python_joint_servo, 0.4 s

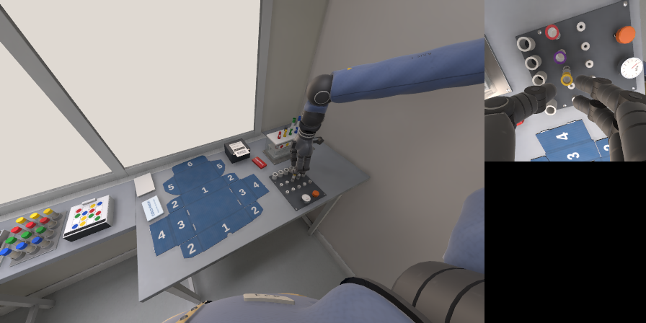R joints 122 53 -130 124 -69 7 -22, 619 -341 114, 1 0 -100, -100 3 -1, 22, tips 0 -23 177, 15 22 178, -15 22 178. Torso joints 750. Base. Camera 136 -19 669, 70 -10 -71, -14 -99 0
arm.servo_j([2.121, 0.931, -2.264, 2.173, -1.202, 0.116, -0.386])
arm.gripper.move(0.022)
arm.move_thumb(0.000, -0.023, 0.177)
arm.move_index(0.015, 0.022, 0.178)
arm.move_middle(-0.015, 0.022, 0.178)
torso.move(0.750)
base.move(0.000, 0.000, 0.000)

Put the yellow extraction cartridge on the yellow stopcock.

arm.servo_j([2.108, 0.932, -2.265, 2.172, -1.195, 0.106, -0.388])
arm.gripper.move(0.023)
